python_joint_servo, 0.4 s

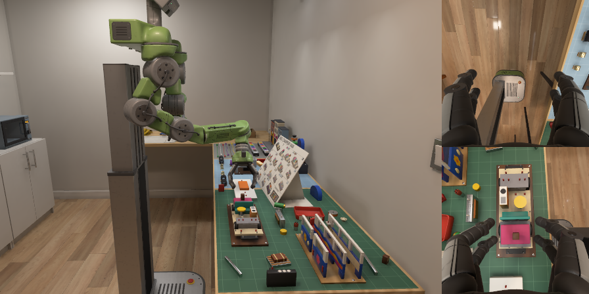R joints -29 -32 82 40 108 130 -21, 405 -135 942, 0 -47 -88, -100 0 0, 68, tips 18 -42 147, 18 42 147, -18 42 147, -18 -42 147. L joints 92 -25 62 78 69 -158 157, 68 548 1005, 0 -1 -100, 100 1 0, 126, tips 18 74 147, 18 -74 147, -18 -74 147, -18 74 147. Torso joints 833. Base. Camera 267 -1334 1407, 3 97 -24, 100 -3 0
right.servo_j([-0.507, -0.552, 1.439, 0.691, 1.880, 2.273, -0.369])
right.gripper.move(0.068)
right.move_thumb(0.018, -0.042, 0.147)
right.move_index(0.018, 0.042, 0.147)
right.move_middle(-0.018, 0.042, 0.147)
right.move_ring(-0.018, -0.042, 0.147)
left.servo_j([1.608, -0.428, 1.090, 1.366, 1.202, -2.757, 2.748])
left.gripper.move(0.126)
left.move_thumb(0.018, 0.074, 0.147)
left.move_index(0.018, -0.074, 0.147)
left.move_middle(-0.018, -0.074, 0.147)
left.move_ring(-0.018, 0.074, 0.147)
torso.move(0.833)
base.move(0.000, 0.000, 0.000)

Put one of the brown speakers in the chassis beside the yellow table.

right.servo_j([-0.498, -0.519, 1.353, 0.705, 1.928, 2.206, -0.316])
right.gripper.move(0.046)
right.move_thumb(0.018, -0.030, 0.147)
right.move_index(0.018, 0.030, 0.147)
right.move_middle(-0.018, 0.030, 0.147)
right.move_ring(-0.018, -0.030, 0.147)
